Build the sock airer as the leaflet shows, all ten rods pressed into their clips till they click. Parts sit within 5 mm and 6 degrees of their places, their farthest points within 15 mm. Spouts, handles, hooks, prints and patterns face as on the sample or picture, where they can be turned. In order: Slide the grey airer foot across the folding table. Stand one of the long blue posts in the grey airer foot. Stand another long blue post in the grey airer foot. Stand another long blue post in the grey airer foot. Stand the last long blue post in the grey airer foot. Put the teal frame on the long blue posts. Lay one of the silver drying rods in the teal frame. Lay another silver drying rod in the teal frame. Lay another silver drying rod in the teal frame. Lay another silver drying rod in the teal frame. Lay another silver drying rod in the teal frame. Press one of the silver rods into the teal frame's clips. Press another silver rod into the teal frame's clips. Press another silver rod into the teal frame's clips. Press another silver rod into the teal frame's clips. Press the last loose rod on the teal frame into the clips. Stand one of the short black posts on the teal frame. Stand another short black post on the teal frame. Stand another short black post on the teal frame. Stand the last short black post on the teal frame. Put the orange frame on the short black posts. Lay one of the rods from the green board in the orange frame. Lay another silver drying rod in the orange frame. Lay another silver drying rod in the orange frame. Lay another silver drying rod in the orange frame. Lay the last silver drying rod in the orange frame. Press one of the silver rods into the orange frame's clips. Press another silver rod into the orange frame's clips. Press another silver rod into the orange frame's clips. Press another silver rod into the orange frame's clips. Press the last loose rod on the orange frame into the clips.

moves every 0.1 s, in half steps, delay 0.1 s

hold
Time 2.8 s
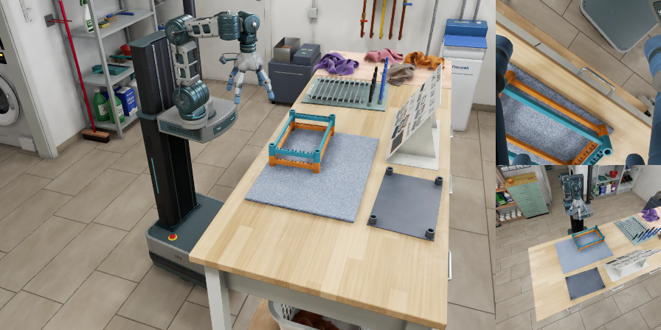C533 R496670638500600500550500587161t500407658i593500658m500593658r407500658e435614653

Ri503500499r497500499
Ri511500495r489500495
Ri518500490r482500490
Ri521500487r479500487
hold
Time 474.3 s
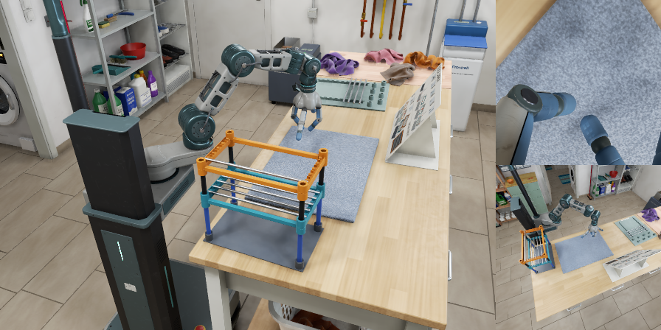C533 R553714642499600500595501470014t500483657i624500638m500516657r376500638e490633614

hold
hold
hold
hold
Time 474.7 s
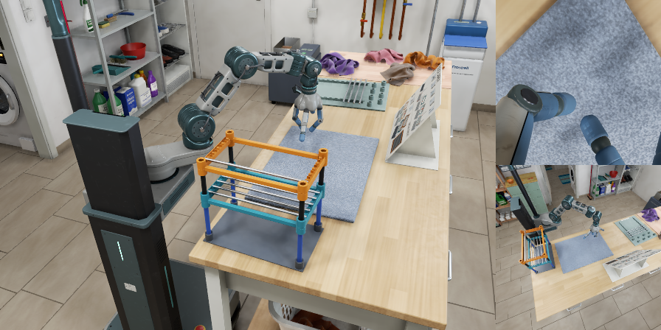C533 R554716644500600500596500473014t500483657i624500638m500516657r376500638e490633614

hold
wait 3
B501500500
B507500500
R500498500 B515500499
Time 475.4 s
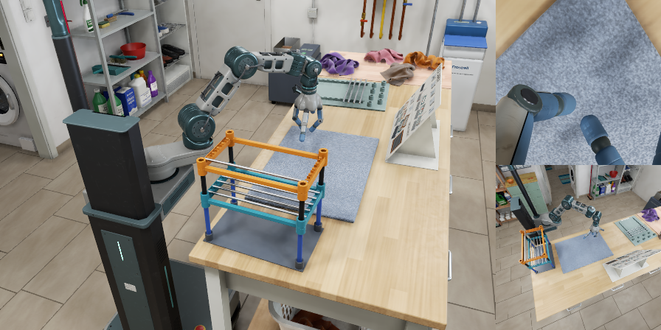C533 R554716644500600500596500473014t500483657i624500638m500516657r376500638e491633615

B524500499
B531500498
B538500498
B545500497
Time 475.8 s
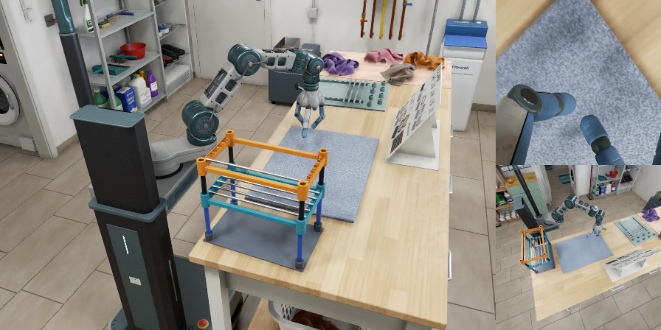C533 R558715654500600500596500473014t500483657i624500638m500516657r376500638e495633627

B551500497
B557500497
B561500496
B565500496
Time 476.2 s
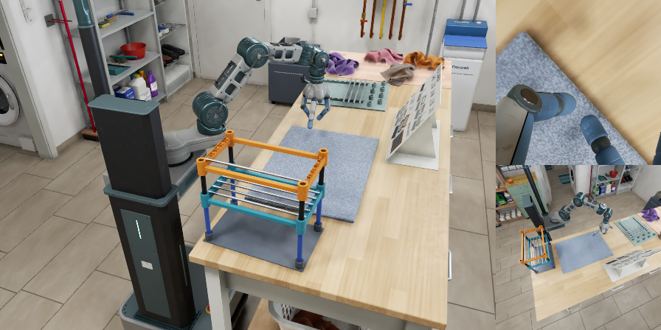C533 R567715675500600500596500472014t500483657i624500638m500516657r376500638e504633649

B567500496
B569500496
B570499496
B571499496
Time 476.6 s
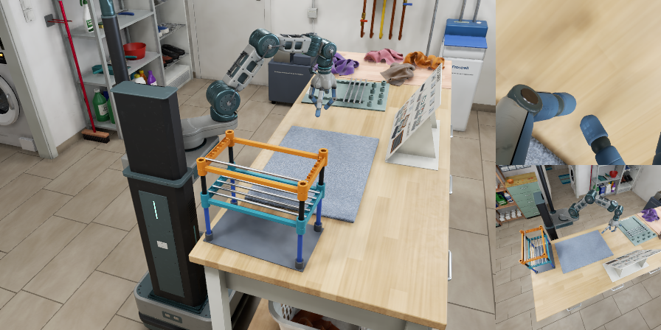C533 R578715701500600500596500471014t500483657i624500638m500516657r376500638e516633676

B570500498
B567500499
B564500497
R499500497 B561500496
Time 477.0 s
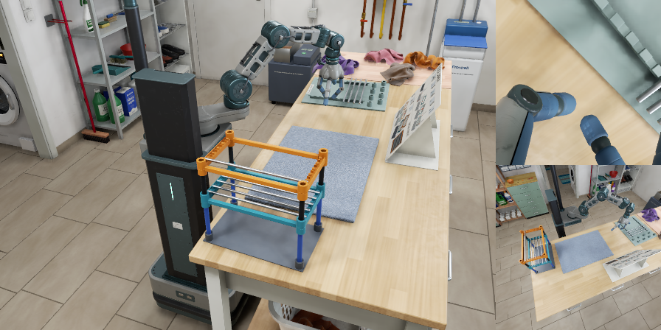C533 R590715728500600500595500470014t500483657i624500638m500516657r376500638e527633703

B556500497
B551500497
B545500497
B538500498
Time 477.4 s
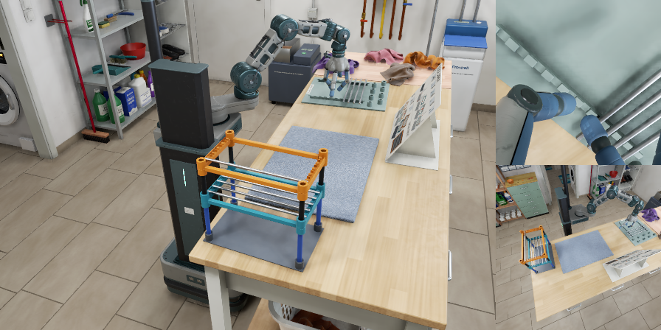C533 R600716748500600500595500469014t500483657i624500638m500516657r376500638e536633724

B531500498
B523500499
B515500499
B507500500
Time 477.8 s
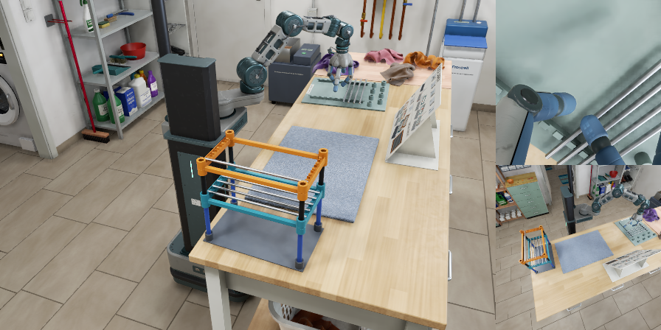C533 R605716759500600500595500469014t500483657i624500638m500516657r376500638e541633733

hold
hold
R497500510 B500500500
R495500520500498500500
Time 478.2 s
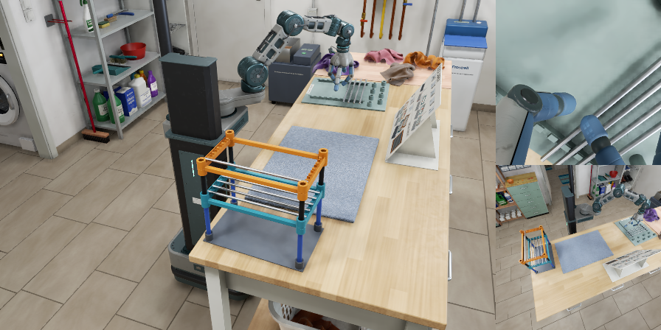C533 R606715760500600500595500468014t500483657i624500638m500516657r376500638e541633734

R496500516
hold
hold
R500500500
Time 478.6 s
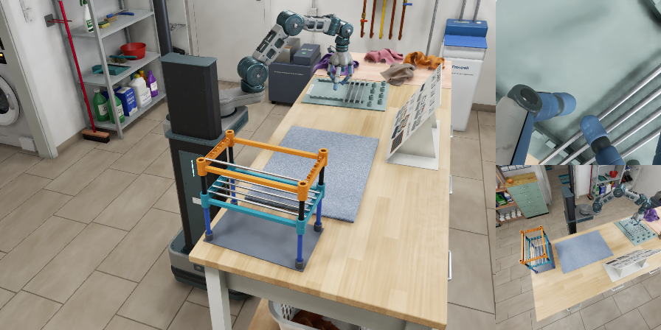C533 R605716762500600500595500469014t500483657i624500638m500516657r376500638e541634735

hold
hold
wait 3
R521506507
R542514515
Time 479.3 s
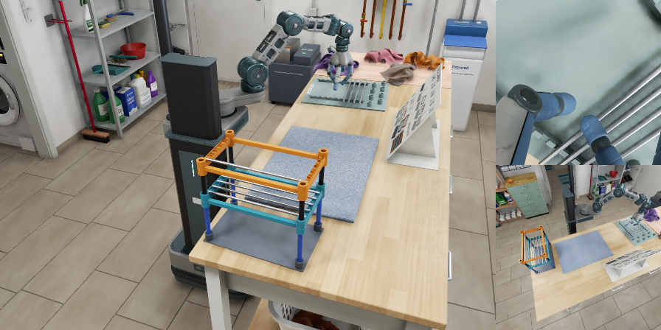C533 R606716763500600500595500469014t500483657i624500638m500516657r376500638e542635735

R550520517
R545520514
R527522509
R513526505
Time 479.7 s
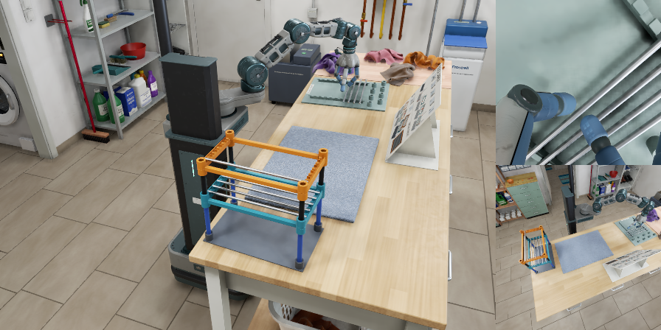C533 R615720765500600500595500469014t500483657i624500638m500516657r376500638e550646738

R503526502
R500524500
R500522500
R497516501
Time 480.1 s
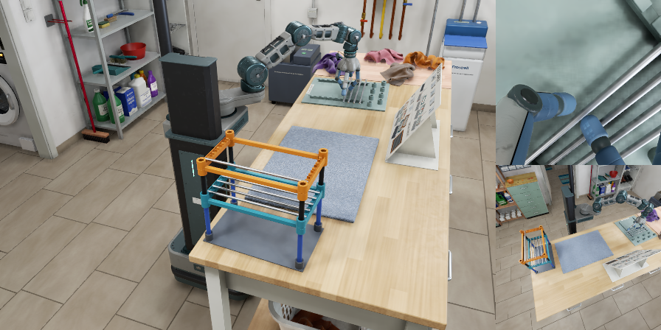C533 R616725766500600500595500469014t500483657i624500638m500516657r376500638e550647739

R497510501
hold
Rm500502501
hold
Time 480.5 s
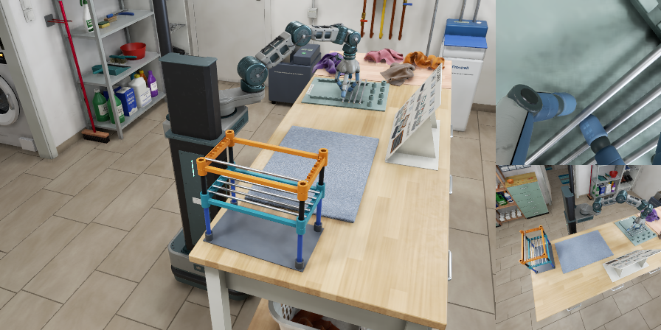C533 R616727766500600500595500469013t500483657i624500638m500515657r376500638e550647739

hold
Rt500505500
hold
Rt500505500
Rt500505500
Rt500505500
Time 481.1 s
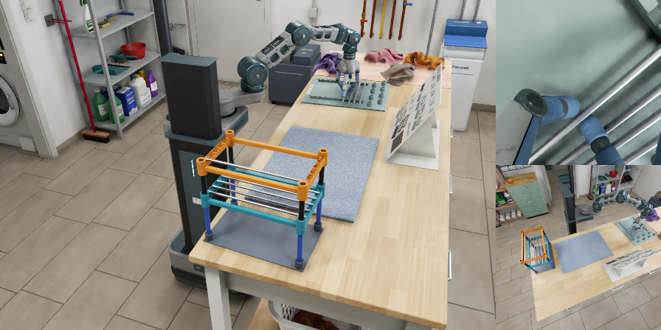C533 R616727766500600500595500469007t500490657i624500638m500515657r376500638e550647739

Rt500505500
Rt500504497i498500502m500492497r502500502
Rt500509493i495500505m500483491r505500505
Rt500513490i493500506m500476485r507500506
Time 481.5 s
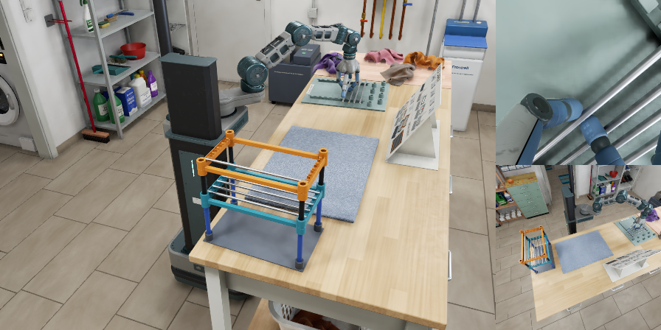C533 R616727766500600500595500469003t500492657i622500640m500514657r377500640e550647739

Ri493500506m500478487r507500506
Rt500513492i493500505r507500505
Ri493500505r507500505
Ri493500505r507500505
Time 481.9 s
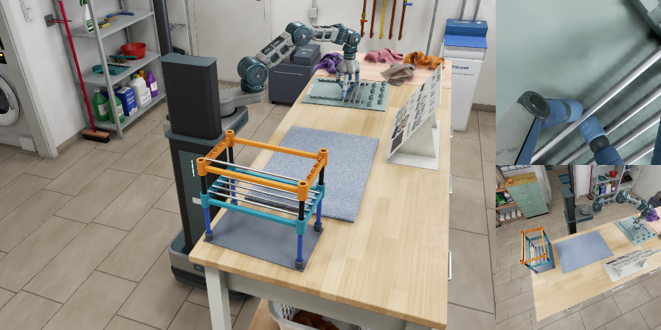C533 R616727766500600500595500469002t500493656i619500643m500513656r382500643e550647739

hold
R500492500i493500505m500478487r507500505
R500476500
R499464495500502500500
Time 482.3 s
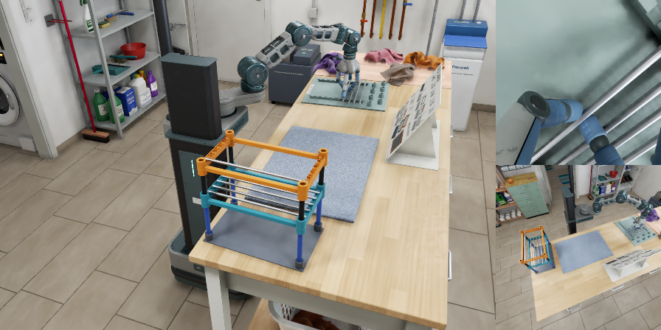C533 R616725766500600500595500469002t500493656i618500643m500514657r383500644e550646739

R495460488500506500500
R487466470500512500500
R478478446500518500500
R468484422500524500500
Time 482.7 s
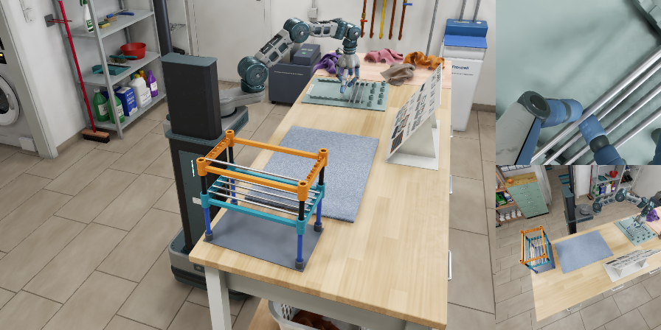C533 R613718760500600500592500462002t500493656i618500643m500514657r383500644e546639735

R462480409500530500500
R459472403500532500500
R459466403499532502500
R460464401499532502500t500512493i493500505m500477485r507500505
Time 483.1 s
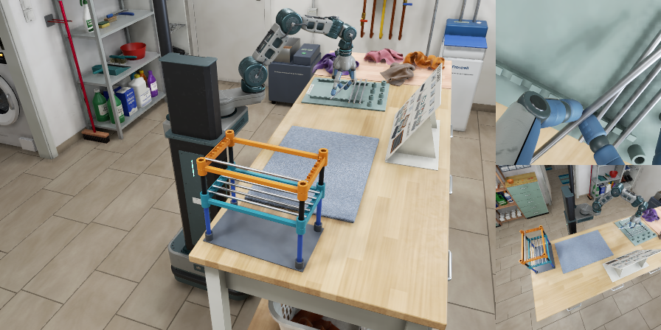C533 R604713740501600500582499442002t500493656i618500643m500514657r383500644e536627724

R460464401499534502500
R459462403499534502500e454468448
R460460404499532502500
R460460404499532502500
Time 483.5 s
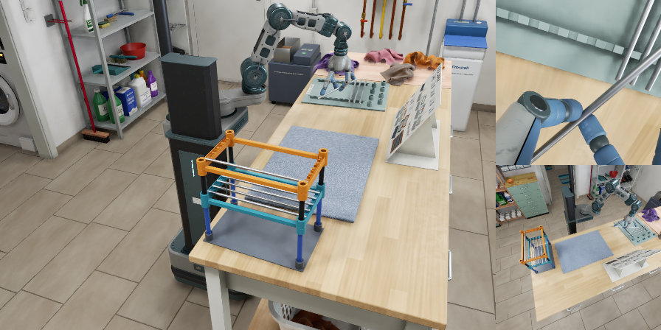C533 R595705720501600500565499424002t500492656i617500644m500513656r383500644e525620714

R460460404499534502500
R459460406499534502500
R459460403501532503500
R460462404500532500500
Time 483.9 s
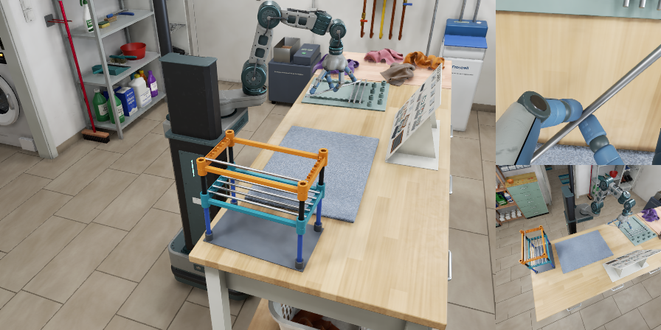C533 R586696700500600500545500411002t500492656i617500644m500513656r383500644e515616707

R460462404500532500500
R460460404499532502500
R462460405499532502500
R462458405499532502500
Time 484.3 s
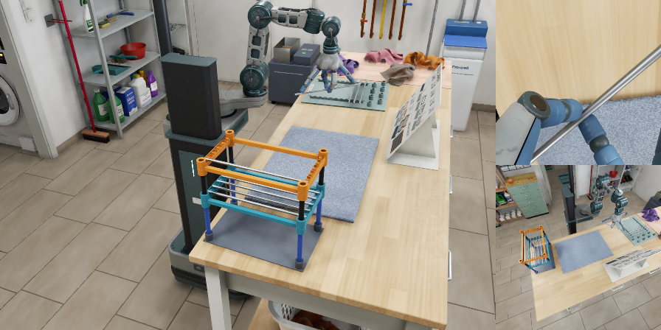C533 R577688680501600500523500403002t500492656i617500644m500513656r383500644e508615702

R461454407499532502500
R463450408499534502500
R465448411500534500500
R467444412500532500500e496500463
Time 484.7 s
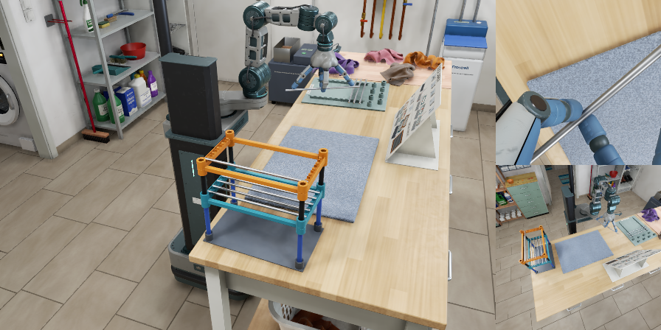C533 R568678661500600500499500400002t500492656i617500644m500513656r383500644e505615696

R467440412499532502500e501500457
R468434415499532502500e507502456
R469430420500532500500
R472428424500532500500
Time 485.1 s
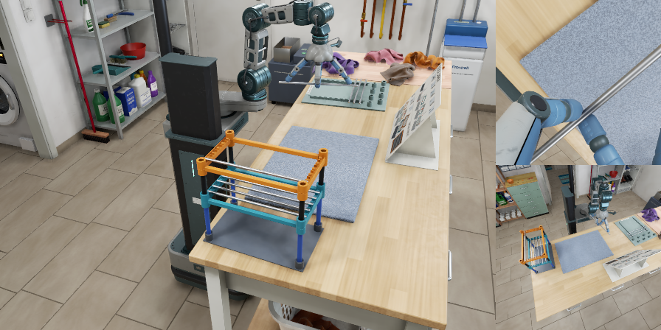C533 R561664643500600500475500403002t500492656i617500644m500513656r383500644e506615687

R475432426500532500500
R478446437499526502500t500511494
R483470453499520502500
R489488471500512500500
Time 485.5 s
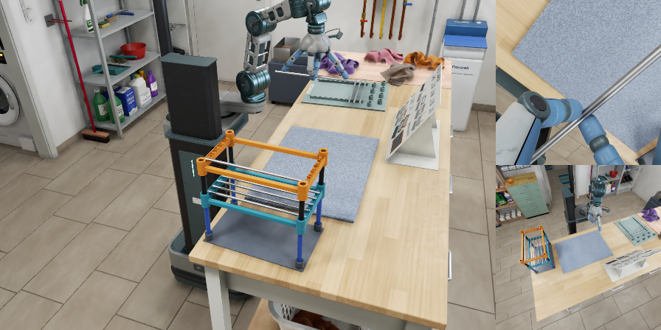C533 R556653630500600500457500410002t500492656i617500644m500513656r383500644e509616677

hold
hold
hold
hold
